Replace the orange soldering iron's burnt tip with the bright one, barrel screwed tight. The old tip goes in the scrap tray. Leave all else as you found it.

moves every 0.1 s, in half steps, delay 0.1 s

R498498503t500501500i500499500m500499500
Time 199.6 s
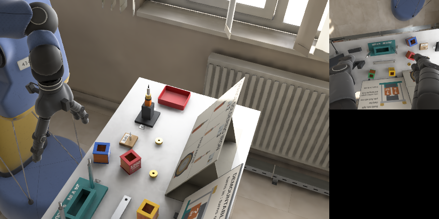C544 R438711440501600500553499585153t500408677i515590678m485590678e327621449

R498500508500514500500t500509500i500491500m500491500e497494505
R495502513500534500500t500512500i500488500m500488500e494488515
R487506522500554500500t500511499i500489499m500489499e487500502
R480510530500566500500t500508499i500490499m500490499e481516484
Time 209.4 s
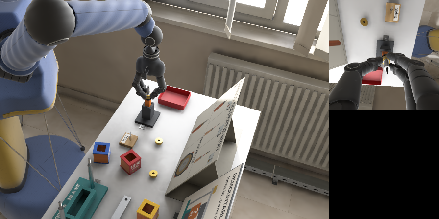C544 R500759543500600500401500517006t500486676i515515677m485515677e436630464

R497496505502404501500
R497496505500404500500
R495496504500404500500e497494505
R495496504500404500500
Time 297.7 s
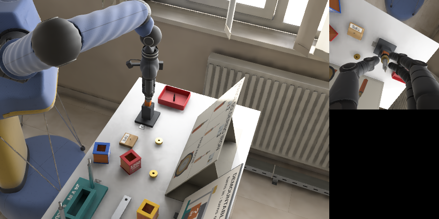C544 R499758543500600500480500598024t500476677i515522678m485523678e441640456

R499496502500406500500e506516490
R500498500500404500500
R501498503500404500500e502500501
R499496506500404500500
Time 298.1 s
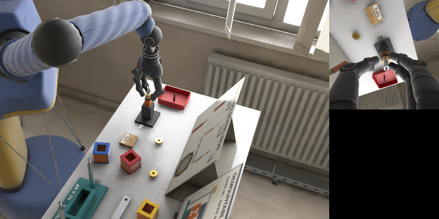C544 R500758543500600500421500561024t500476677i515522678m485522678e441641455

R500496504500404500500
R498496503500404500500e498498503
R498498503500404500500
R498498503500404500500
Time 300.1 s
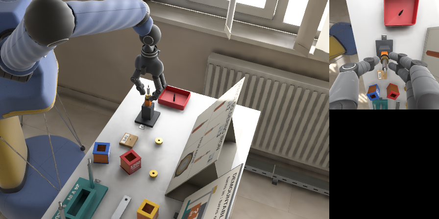C544 R499758544500600499590500457024t500476677i515522678m485522678e437631463

hold
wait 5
R496498502500502500500t500505500i500495500m500494500
R495498501501504498500
R496496502501504498500t500505500i500495500m500494500
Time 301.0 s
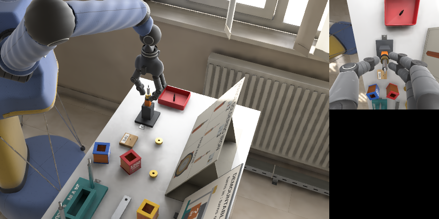C544 R499758544500600500589500455017t500480677i515519678m485519679e437631462

R496496502500504500500t500505500i500495500m500494500
R498498503500506500500t500501500i500495500m500499499
R499498502500510500500t500501500i500499500m500497499
R497498501500516500500t500507497i500496498m500493497
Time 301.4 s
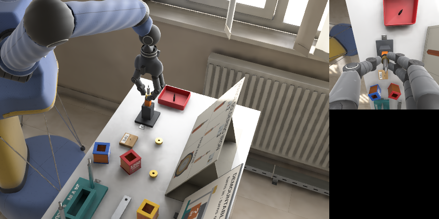C544 R499758544500600500588500452013t500481677i515515678m485517679e437631462

R499498502500524500500t500513495i500493497m500489496
R498498503500542500500i500492497
R500496504498562499500e511518490
R501496503498578499500t500512495i500492497m500489496e516530481
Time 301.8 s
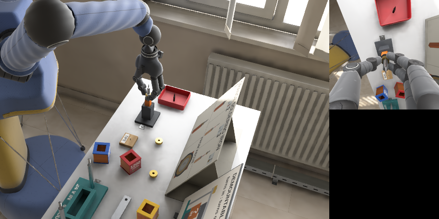C544 R499758544500600500568500426009t500483676i515515678m485515678e438633461

R501496503500590500500t500514494i500490496m500488496
R501496503500596500500t500516493i500489495m500487495e510518487
R501496503498598499500
R503496502498596499500
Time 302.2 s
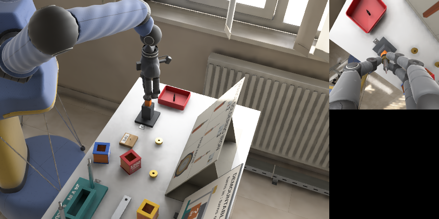C544 R499758544500600500513500401009t500484676i515514677m485515678e440636459

R502496501499596497500e507516488
R502496501499596497500
R501498498498598499500
R501498498500598500500e507518488
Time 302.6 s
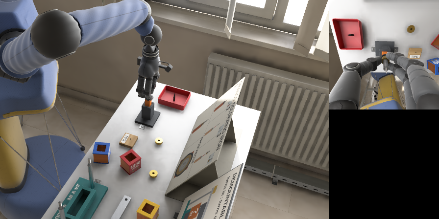C544 R500758544500600500444500417008t500484676i515514677m485515678e441638458

R500498500499596497500
R499496497499596497500e505518487
R498496499498596499500
R498498499500596500500
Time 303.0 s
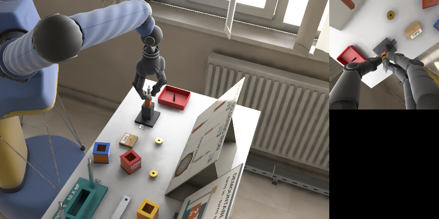C544 R500758543500600500403500476008t500484676i515514677m485515678e442641456

R497496498500596500500e503516488
R497496498498598499500
R497496498498598499500e503516490
R496496500498596499500
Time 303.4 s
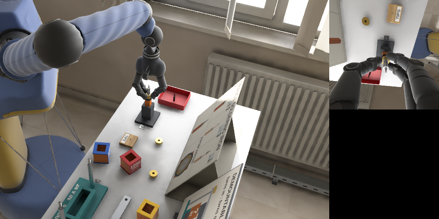C544 R500758543500600500412500547008t500484676i515514677m485515678e442643455

R494498499498596499500
R496496500498596499500e504514489
R495496501498596499500
R495498501500596500500
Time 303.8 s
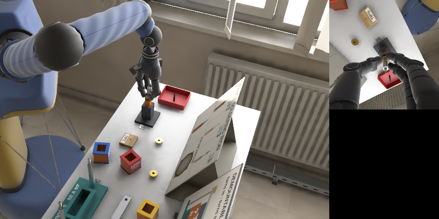C544 R499758542500600500473500596008t500484676i515514677m485515678e443645453

R495496501501594498500e501512491
R495496501498594499500
R494496503498594499500e507514492
R495496504498592499500
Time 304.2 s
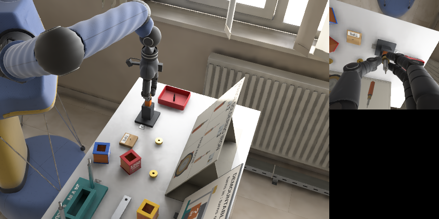C544 R499758542500600500535500594008t500484676i515514677m485515678e443646452

R495498504500592500500
R495498504500592500500e504512493
R495496504500592500500
R497496505498592499500
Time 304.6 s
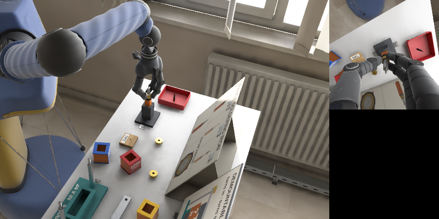C544 R498758543500600500591500542008t500484676i515514677m485515678e444647452

R497496505498592499500e507512492
R497496505501566498500
R499498502501528498500
Rt500515493
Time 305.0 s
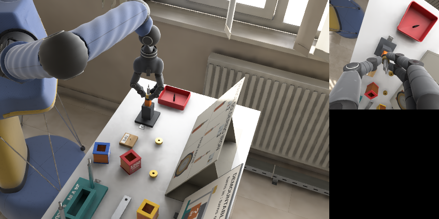C544 R498758544500600500600500497008t500484676i515514677m485515678e445648451

Rt500510496i500493498m500491497
hold
hold
R499496502500498500500
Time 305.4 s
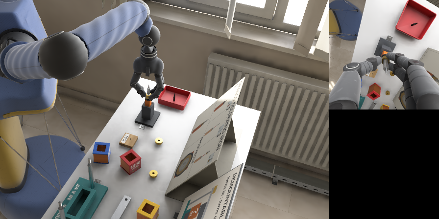C544 R498758544500600500600500497009t500484676i515515678m485515678e445648452

R499496502500496500500t500507497i500495498m500494497
R499496502500490500500t500500499i500502499m500501499
R499496502500478500500t500494500i500507500m500506500
R497496501499452502500t500493500i500507500m500507500
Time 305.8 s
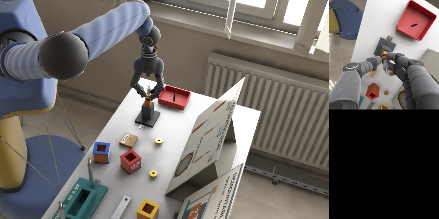C544 R499758544500600500600500503012t500482676i515516677m485516678e445648452

R497496501499426502500t500494501i500506501m500507501
R497496501500412500500t500498500m500503500e482472510
R498496499500406500500i500501500
R498496499500404500500
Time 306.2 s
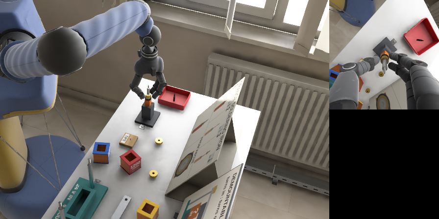C544 R499758543500600500578500563024t500476676i515523678m485523678e442642454

R500498500502404501500
R500498500502404501500
R500498500500404500500e496498500
R500496500500404500500e503508495
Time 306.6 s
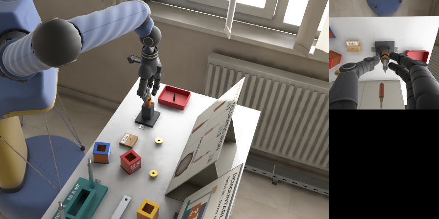C544 R499758543500600500525500597024t500476676i515523678m485522678e441641455

R500496500500404500500e507514492
R502498501500406500500
R501498503500406500500e502502501
R500496504500406500500
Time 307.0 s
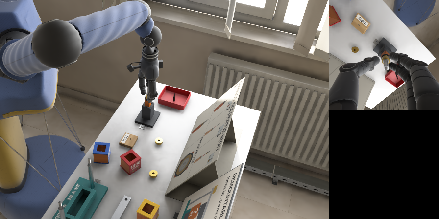C544 R500758543500600500447500585024t500476676i515523678m485522678e441641455

R498498503500404500500
R498498503500404500500e498496503
R500496504500404500500
R500496504500404500500
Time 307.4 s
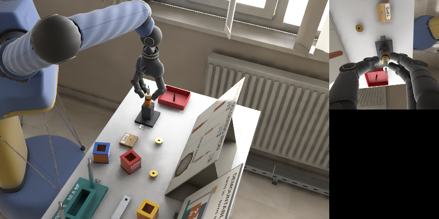C544 R500758543500600500407500538024t500476676i515523678m485522678e441639457

R498498503500402500500e499498502
R498498503500404500500
R498498503500404500500
R498496503500404500500e498496503
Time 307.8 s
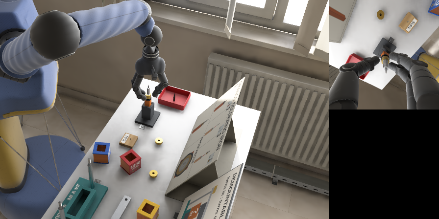C544 R500758543500600500406500466024t500476676i515523678m485522678e440637459

R497496505500404500500
R495498504502404501500
R495498504502404501500e496496502
R496496502500404500500
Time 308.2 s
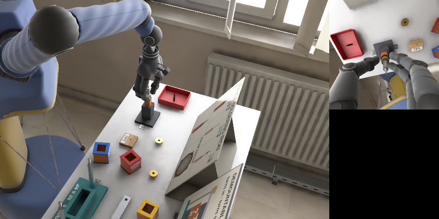C544 R500758544500600500452500412024t500476676i515523678m485522678e439635460

R496496502500404500500e496496502
R496498502500404500500
R495498501500402500500
R495496501500402500500e496498500
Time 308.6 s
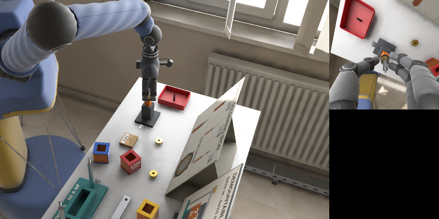C544 R499759544500600500523500403024t500476676i515523678m485522678e437632462

R495496501500404500500
R496498500501404503500
R497498501499410502500
R497498501500444500500
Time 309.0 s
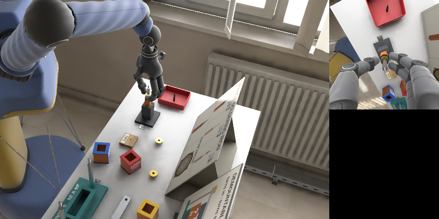C544 R499758544500600500582500442024t500476676i515523678m485522678e436630463

hold
R497496501500498500500
hold
Rt500503500i500496500m500496500e505512491
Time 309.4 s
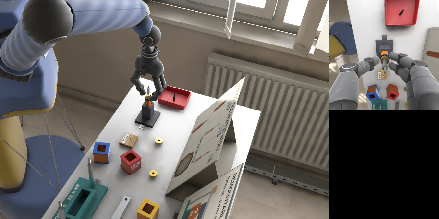C544 R499758544500600500590500456024t500476676i515523678m485522678e436630463

R495498504500502500500t500504500m500495500e509520484
R496498502500504500500t500504500i500496500m500495500e511522481
R496498502500504500500t500504500i500496500m500495500e511524481
R498498503500504500500t500504500i500496500m500495500e511524481
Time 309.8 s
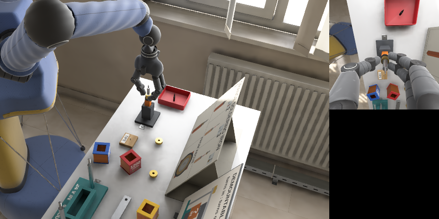C544 R498758544500600500589500455014t500481676i515518678m485517678e438633461

R497498501500508500500t500504500i500496500m500495500e507516488
R499496502500510500500t500499500i500496500m500501500e504508493
R498498503498514499500t500501500i500500501m500498499e505506496
R498498503498524499500t500507497i500496498m500493497
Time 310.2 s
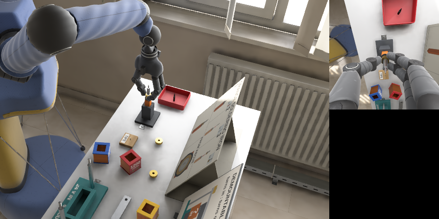C544 R499758544500600500586500449012t500481677i515515678m485516679e439635459

R498498503500542500500t500513495i500492497m500489496
R498498503500560500500i500492496m500489496
R501496503500578500500t500512495i500492497m500489496e499496502
R501496503499588497500t500513494i500491496m500488495
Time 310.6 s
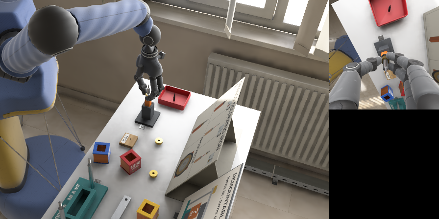C544 R499758544500600500556500417009t500484676i515514677m485515678e439635460

R501496503499592497500t500515494i500490496m500487495
R502496501500596500500m500486495e508516491
R503496502500596500500t500515494
R502498501498596499500e509516489
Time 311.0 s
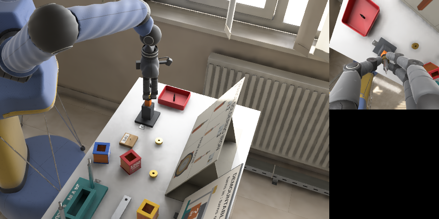C544 R500758544500600500488500401008t500484676i515514677m485515678e440636460

R502496501499598497500
R500496500499598497500
R500496500498596499500e507516488
R501496498500596500500
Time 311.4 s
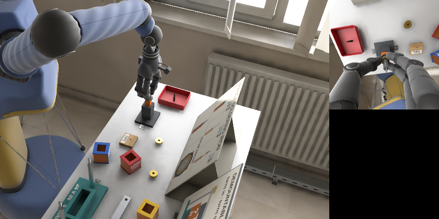C544 R500758544500600500425500434008t500484676i515514677m485515678e441638458

R501498498500596500500
R499498497498596499500
R498496499498598499500e504514489
R497496498499598497500
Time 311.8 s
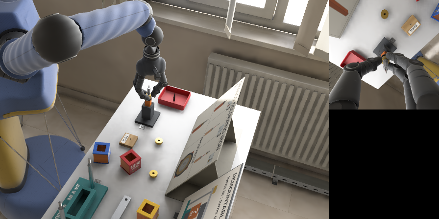C544 R500758543500600500400500492008t500484676i515514677m485515678e442640456

R497498498498596499500
R497496498498596499500e505514491
R496496500498596499500
R494496499498596499500
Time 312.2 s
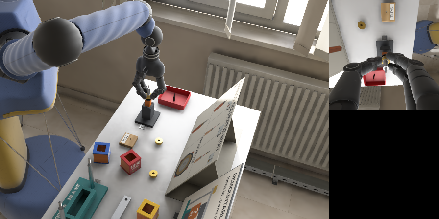C544 R500759543500600500426500567008t500484676i515514677m485515678e442642455

R494496499498596499500e504514489
R495496501500596500500
R495498501500596500500
R495498501498596499500e504512493
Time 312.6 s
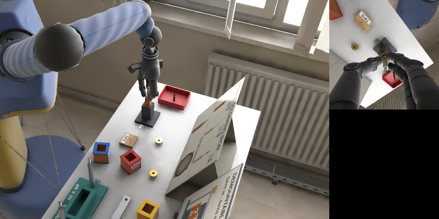C544 R499759542500600500489500599008t500484676i515514677m485515678e442644453

R494496503498594499500
R494496503498592499500
R495496504500592500500e505512491
R495496504500592500500
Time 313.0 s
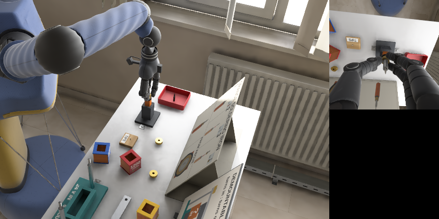C544 R499758543500600500556500583008t500484676i515514677m485515678e443645453

R496498502498592499500e505514491
R495498504498594499500
R497496505500592500500
R497496505500592500500e506510494
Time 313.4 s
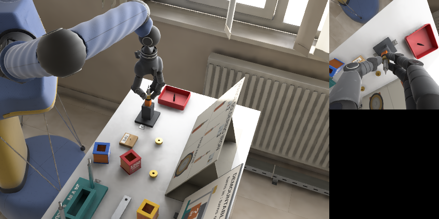C544 R498759543500600500593500536008t500484676i515514677m485515678e444647452

R498496503500568500500
R498496503500532500500
hold
hold
